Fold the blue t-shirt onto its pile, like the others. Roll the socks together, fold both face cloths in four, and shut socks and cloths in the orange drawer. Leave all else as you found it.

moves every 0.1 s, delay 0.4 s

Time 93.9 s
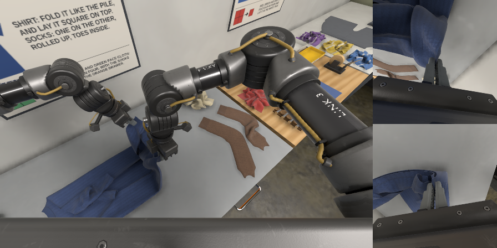C554 R478633310489599492563500422005e542546330 L444633349528593523437500578004e371563306 E500554

R513500502499504500500 L519500507500504500500 B500500522
R514500502499504500500 L520499507500504500500e517497512 B500500523
R515500502500504500500 L521499506500504500500e518497512 B500500523
R515500501500504500500 L522500506501504500500e517499511 B500500523
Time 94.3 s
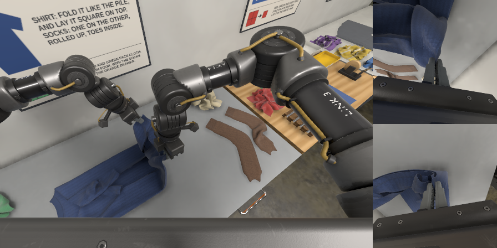C554 R482632311488599492559501419005e546547332 L451633352530593522441500581004e377564310 E500554

R515500501500505500500 L522501505501505500500 B500500524
R515499501500505500500 L522499505500505500500 B500500525
R515500501500504499500 L522499505500505500500 B500500525
R515500500500504499500 L523500505500504500500 B500500524
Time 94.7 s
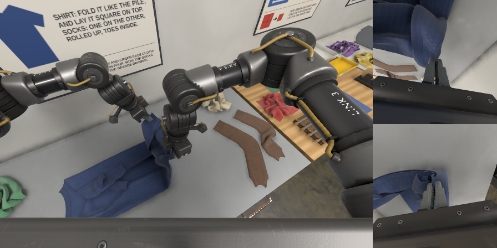C554 R488633312488599492553500415005e553548333 L460634355531593519446500584004e384564315 E500554

R516500500500505500500 L523500505500504500500 B500500524
R516500500500505500500 L523499504500505500500 B500500525
R516500500500505500500 L524499503500505500500 B500500525
R516500499500505500500 L524500503501505500500 B500500524
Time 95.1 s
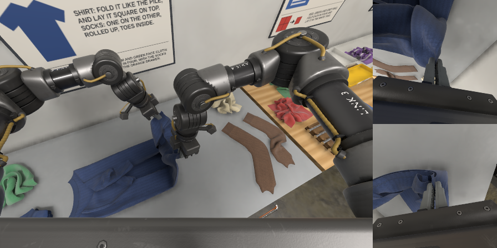C554 R495633313488599493547500412005e560548333 L471634358532593517454500589004e393564321 E500554

R516500499500505500500 L524500503501505500500 B500500523
R516499499500505500500 L523499502500505500500 B500500524
R515499498500505500500 L523499501500504500500 B500500523
R514500498500504500500 L523500501500504500500 B500500523
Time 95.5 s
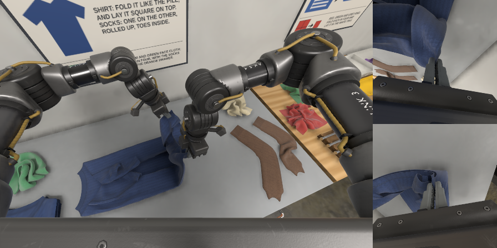C554 R502633313487599495541500409005e566548334 L480633360533593515459500591004e402564324 E500554

R514500498500504500500 L522500501500504500500 B500500522
R514500498499504500500 L521500500500505499500 B500500521
R514500498499505500500 L522500500500505499500 B500500521
R514500497500505500500 L521500500500504500500 B500500520
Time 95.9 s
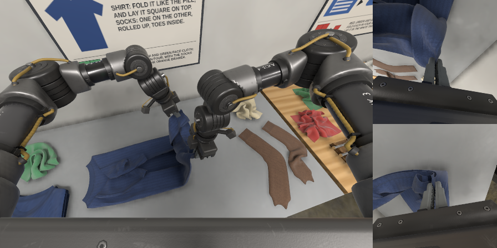C554 R509633313487599496533500405005e574548333 L491633361534593512467500594004e412564328 E500554

R513500497500504500500e511496499 L520499499500504500500 B500500519
R513500497500503500500 L520499498501504500500 B500500518
R512499498500504500500 L519500499501503500500 B500500518
R511500497500504500500 L517500499500503500500 B500500517
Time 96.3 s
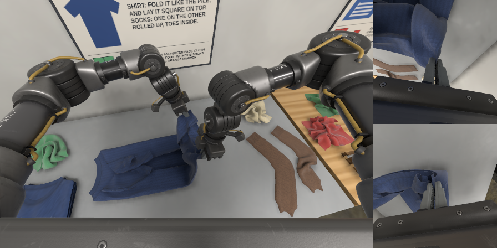C554 R515633312486599496526500403005e580549332 L501634361536593509474500597004e421564330 E500554

R511500497500503500500 L517500499500504500500e518494502 B500500515
R511500497500503499500 L516499499500503500500 B500500514
R510499497500503500500 L515499498500503500500 B500500513
R509499497500503500500 L514500498500503500500 B500500512
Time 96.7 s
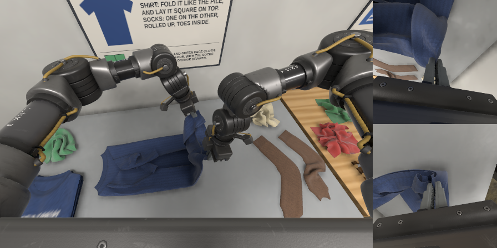C554 R521633311486599497520500402005e586548332 L509634361536593508479500598004e429563331 E500554

R508500497500503500500 L513500498500503500500 B500500510
R507500498500502500500 L511500498 B500500510
R506500498500502500500 L510500498500502500500 B500500509
R505500498500502500500 L509499498 B500500507
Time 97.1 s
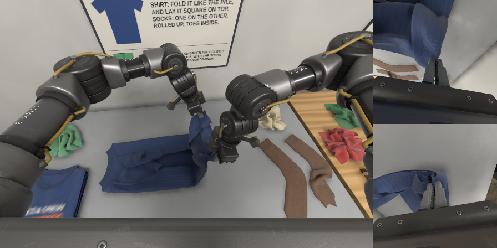C554 R525633310486599498516500401005e590548331 L516634361536593506485500599004e436562331 E500554

R505500498 L508499499501502500500 B500500505
R505500498500501500500 L507500499 B500500504
R504500498 L506500499500501500500 B500500503
R503500499500501500500 L504500499
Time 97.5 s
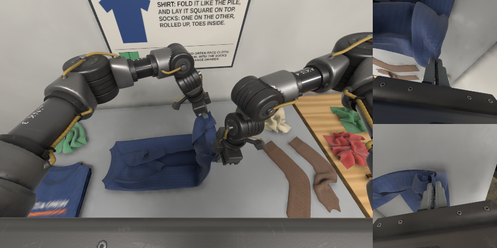C554 R528633309486599499512500401005e593548330 L521634360537593504488500599004e441561331 E500554

R502499499 L503500499500501500500
R501499499500501500500 L503500499
R501500499
hold
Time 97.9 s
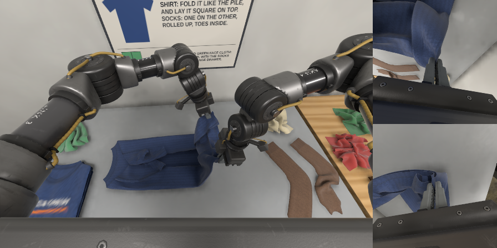C554 R530633309486599499511500401005e594548330 L524634360537593504490500599004e444561331 E500554

R500500500
hold
hold
hold
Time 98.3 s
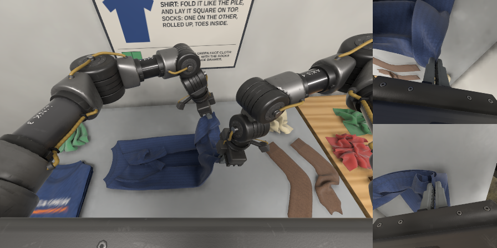C554 R531633308486599499509500400005e595548329 L525634359537593503491500600004e445561331 E500554

R489485499500500499500e483475505 L489485499500500498500
R479471498e467458506 L478471498500500496500
R473469497500500498500 L471468498500500495500
R471473497500500498500 L470472497500500495500
R474479498500500498500 L473478497500500495500
R477484499500500498500 L476484497500501495500
